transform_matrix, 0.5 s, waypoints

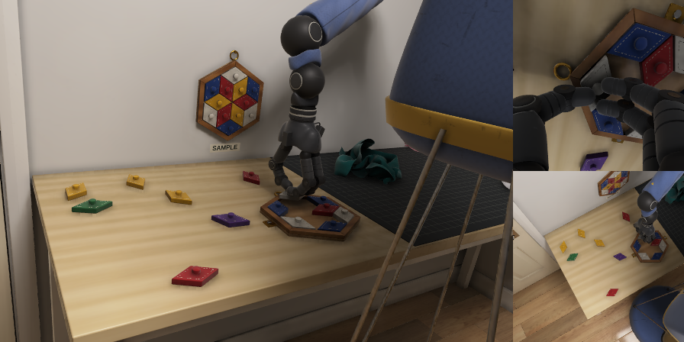R 504 -167 835, -2 -1 -100, -100 7 2, 3, tips 0 -15 158, 15 12 161, -15 8 159. Base. Camera -49 601 1216, 62 -71 -34, -72 -69 12
matrix: -0.075 -0.997 -0.018 0.504 -0.997 0.075 -0.011 -0.167 0.012 0.017 -1.000 0.835; gripper: 0.003; thumb: 0.000 -0.015 0.158; index: 0.015 0.012 0.161; middle: -0.015 0.008 0.159
base: 0.000 0.000 0.000

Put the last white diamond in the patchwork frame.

matrix: -0.075 -0.997 -0.017 0.506 -0.997 0.076 -0.010 -0.167 0.012 0.016 -1.000 0.821; gripper: 0.000; thumb: 0.000 -0.013 0.157; index: 0.015 0.006 0.158; middle: -0.015 0.007 0.158
